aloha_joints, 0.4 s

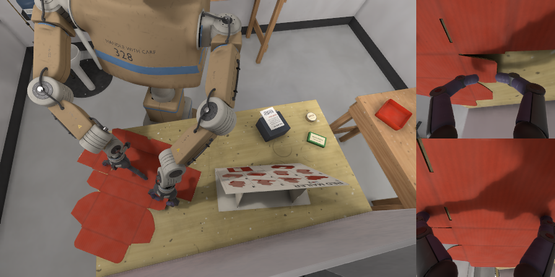R joints 71 -3 -98 59 -68 -25 68, 440 -71 -4, 21 -3 -98, 15 99 1, 126, tips 0 -102 126, 0 103 128. L joints 85 8 -125 61 -37 1 50, 540 134 24, 31 -18 -93, 20 97 -12, 28, tips 0 25 133, 0 -19 130. Torso joints 545. Base. Camera 595 296 889, -40 -2 -91, -16 99 5
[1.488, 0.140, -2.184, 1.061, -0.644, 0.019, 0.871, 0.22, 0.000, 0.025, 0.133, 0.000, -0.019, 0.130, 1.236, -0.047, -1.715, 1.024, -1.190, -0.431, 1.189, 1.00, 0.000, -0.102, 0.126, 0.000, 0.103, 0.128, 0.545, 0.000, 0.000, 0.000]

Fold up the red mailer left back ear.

[1.554, 0.103, -2.127, 1.124, -0.723, 0.004, 0.933, 0.12, 0.000, 0.013, 0.127, 0.000, -0.020, 0.130, 1.213, -0.038, -1.734, 1.018, -1.152, -0.428, 1.157, 1.00, 0.000, -0.096, 0.131, 0.000, 0.092, 0.136, 0.545, 0.000, 0.000, 0.000]
